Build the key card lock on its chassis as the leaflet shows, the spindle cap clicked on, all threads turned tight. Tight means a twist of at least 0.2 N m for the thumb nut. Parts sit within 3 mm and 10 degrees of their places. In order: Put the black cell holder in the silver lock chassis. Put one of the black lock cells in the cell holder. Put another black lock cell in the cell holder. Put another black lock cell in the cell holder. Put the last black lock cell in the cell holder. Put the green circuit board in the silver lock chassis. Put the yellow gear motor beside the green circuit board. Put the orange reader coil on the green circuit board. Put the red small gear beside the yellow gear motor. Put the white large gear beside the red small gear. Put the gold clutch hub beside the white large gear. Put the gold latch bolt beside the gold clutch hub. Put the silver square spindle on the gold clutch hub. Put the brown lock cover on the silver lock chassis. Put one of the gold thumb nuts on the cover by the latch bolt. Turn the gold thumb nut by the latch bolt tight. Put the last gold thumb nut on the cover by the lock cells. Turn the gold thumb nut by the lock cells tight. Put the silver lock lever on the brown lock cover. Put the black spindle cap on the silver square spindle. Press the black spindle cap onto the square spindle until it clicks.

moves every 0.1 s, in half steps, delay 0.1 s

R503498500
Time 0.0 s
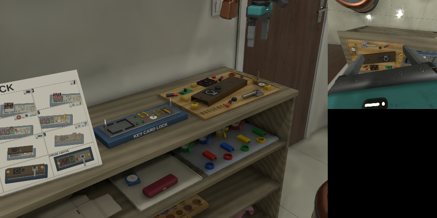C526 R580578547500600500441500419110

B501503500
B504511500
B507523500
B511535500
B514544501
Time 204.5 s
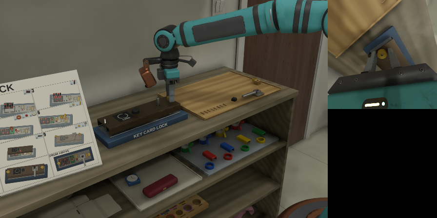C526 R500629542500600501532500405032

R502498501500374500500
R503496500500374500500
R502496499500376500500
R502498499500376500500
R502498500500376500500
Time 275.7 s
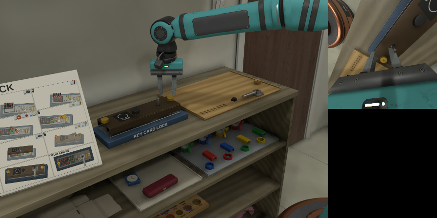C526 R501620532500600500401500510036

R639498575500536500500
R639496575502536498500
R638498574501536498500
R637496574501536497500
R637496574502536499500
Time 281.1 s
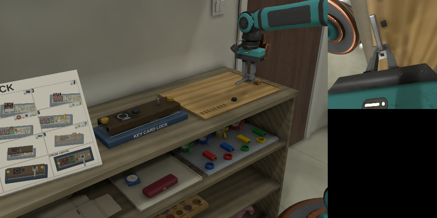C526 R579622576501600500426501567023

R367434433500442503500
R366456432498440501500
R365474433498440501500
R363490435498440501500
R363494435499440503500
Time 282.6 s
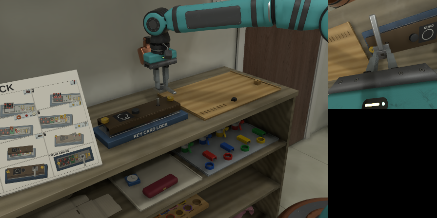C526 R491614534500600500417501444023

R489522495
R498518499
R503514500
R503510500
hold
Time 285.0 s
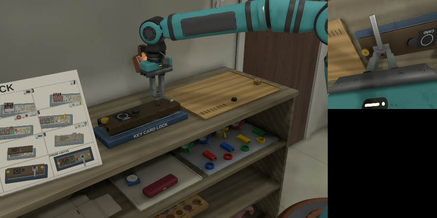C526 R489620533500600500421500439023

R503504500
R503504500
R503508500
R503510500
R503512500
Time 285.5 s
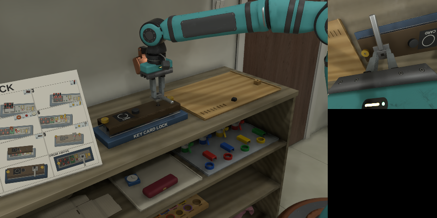C526 R489622533500600500420500440023

R503512500
R503512500
R502514501
R500514500
R503512500
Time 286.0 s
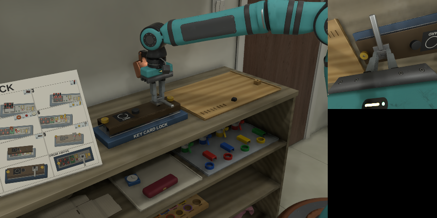C526 R489625533500600500420500440023

R503510500
R503506500
hold
hold
hold
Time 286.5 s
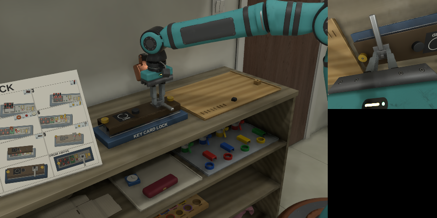C526 R489628533500600500420500440023

R503498500500500500510
R503498500500500500509
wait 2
R502492501
R502482501
R503468500
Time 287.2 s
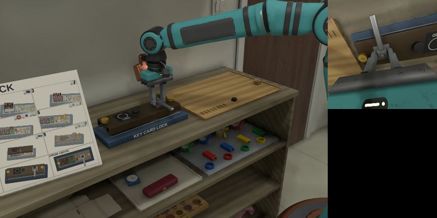C526 R489628533500600500420500440032

R503454500
R512454504
R526466512500498500500
R553484522500496500497
R585494537500492500500
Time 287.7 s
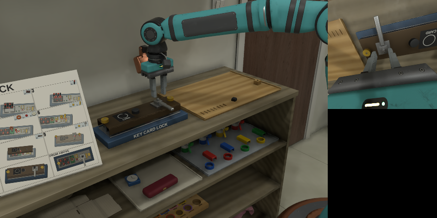C526 R490620534500600500420500440032

R612496551500490500500
R632496559500486500500
R640496563500486500500
R642498564500486500500
R643498565500486500500
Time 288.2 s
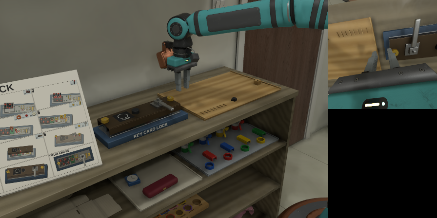C526 R515620545500600500426500433029

R643498566501484499500
R643500565501484499500
R640506565501486499500
R630518560501488499500
R613534550502488499500
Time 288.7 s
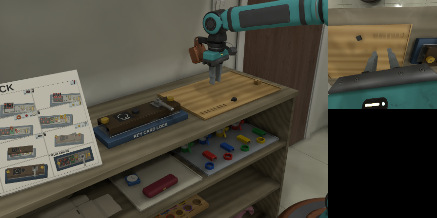C526 R548620560499600499434499425029

R585546538502490499500
R556556524
R531558514
R514554505
R503544500
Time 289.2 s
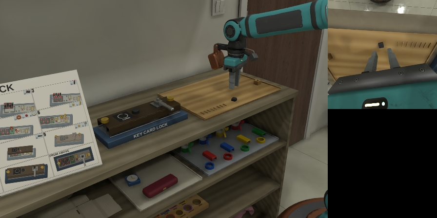C526 R566631569500600500439499421029

R502534499
R502520499
R502510499
hold
hold
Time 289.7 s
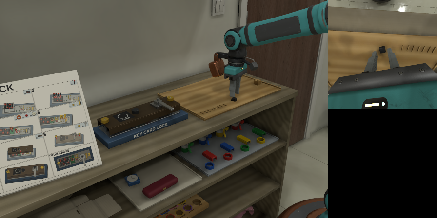C526 R567639569500600500439500421029

R500498497
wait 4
R500498497
hold
hold
hold
R502504499
R502510499
R502516499
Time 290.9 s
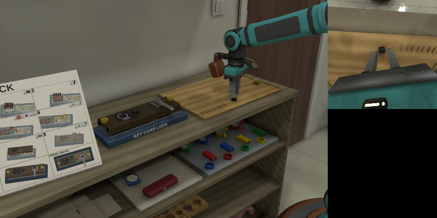C526 R566639569500600500439500421029

R499518498
R499518498
R500516497500498500497
hold
R502502499500500500482
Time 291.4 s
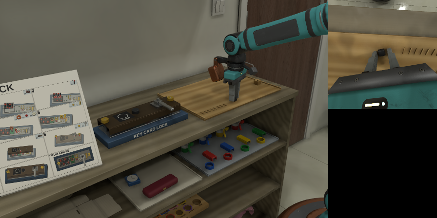C526 R566644569500600500439500421026

hold
hold
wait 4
R502492499
R498482497
R488460491
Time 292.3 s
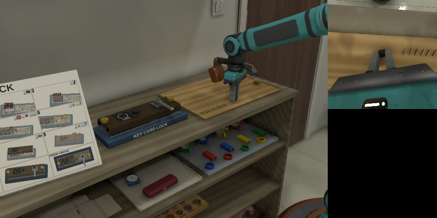C526 R566644569500600500439500421017

R472438483500502500500
R444422473500506500500
R418414462500510500500
R392414450500512500500
R378414442500512500500
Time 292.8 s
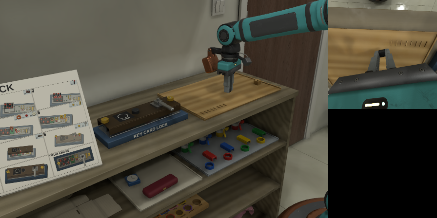C526 R557630564500600500437500423017

R370424437498514501500
R366436437499514501500
R365454437499514501500
R366472437499514501500
R367488436499514501500
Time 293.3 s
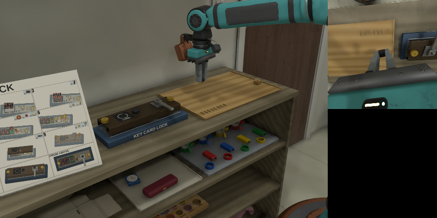C526 R527614551501600500429501430017

R369496438499514501500
R375504442499514501500
R387510448499512502500
R412516459499510502500
R437520470
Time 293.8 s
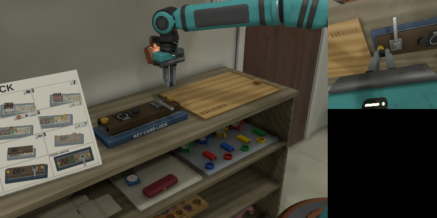C526 R498613537501600500422500438017

R465522483502504501500
R483526492
R497522498500502500500
R501518498
R502514501
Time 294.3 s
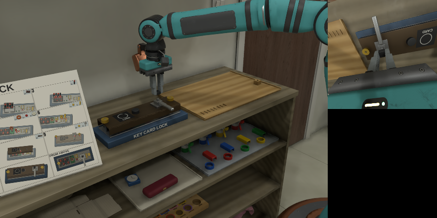C526 R488619533501600500419501441017

R502510501
hold
R503500500
hold
hold
hold
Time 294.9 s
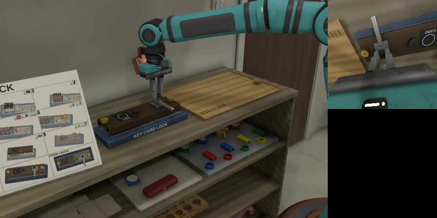C526 R488622533501600500419500441017

hold
R504498501
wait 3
R502498501
R502500501
R502502501
R503504500
R503504500
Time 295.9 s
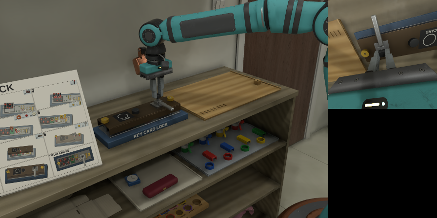C526 R488622533501600500419500441017

R503504500
R502506501
R502508501
R503506500
R503504500
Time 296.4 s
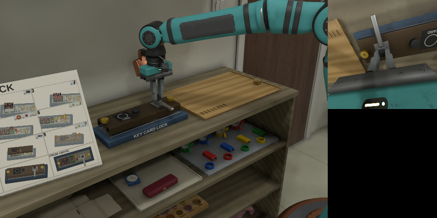C526 R488624533501600500419500441017

hold
hold
R500498500500500500510
R501498498500500500506
hold
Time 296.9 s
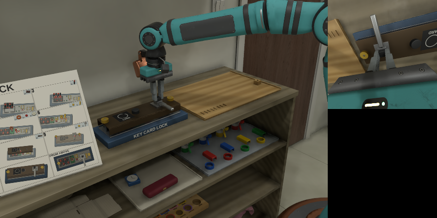C526 R488625533501600500419500441026

R503498500
R502496501
R502488501
R503480500
R503476500
R504478498
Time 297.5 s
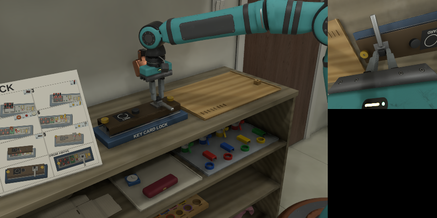C526 R488623533501600500419500441023

hold
R503492500500500500477
hold
hold
hold
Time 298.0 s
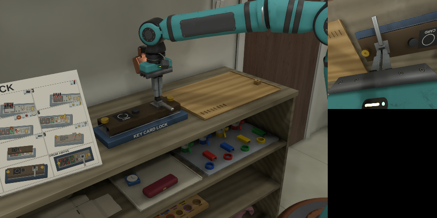C526 R489621533501600500419501441000

hold
R503500500
R503504500
R503506500
R503506500
R503504500
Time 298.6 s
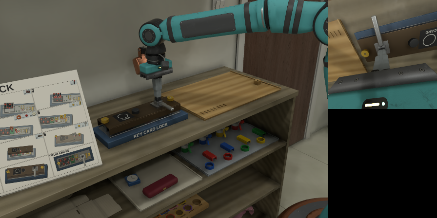C526 R489622533501600500419501441000

R503502500
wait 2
R503506500
R503512500
R503518500
R502524501
R502528501500500500500
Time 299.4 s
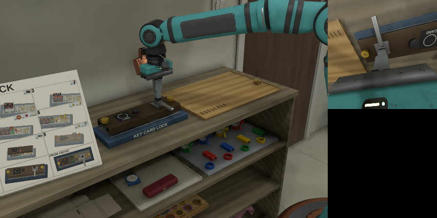C526 R489622533500600500419500441000

R502530501
hold
hold
R502520501
R503512500
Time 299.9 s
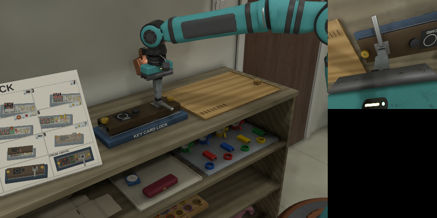C526 R489623533500600500419500441000

R503506500
R503502500
R503500500
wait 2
R503492500
R503480500
R503450500
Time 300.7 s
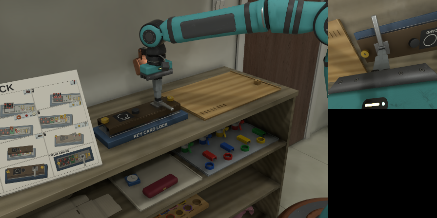C526 R489623533500600500419500441000

R503422500500500500540
R503400500500500500540
R504394498500500500540
R514394491500500500540
R526398482500500500530
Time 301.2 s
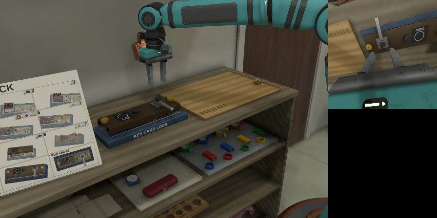C526 R489606533500600500419500441050

R534416478
R533440479
R522470487
R512490494
R504504498
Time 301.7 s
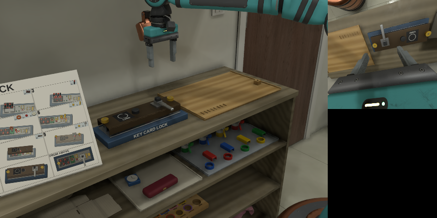C526 R495589529500600500419500441080

R500508500
R503506500
R503502500
R503500500
hold
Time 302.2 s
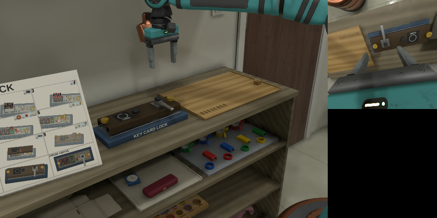C526 R495590529501600500419501441080

hold
hold
hold
hold
hold
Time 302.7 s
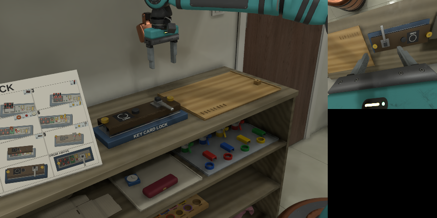C526 R495591529501600500419501441080

hold
hold
hold
hold
hold
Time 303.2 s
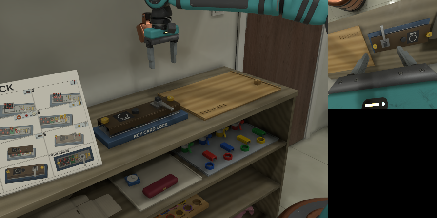C526 R495591529501600500419501441080

done
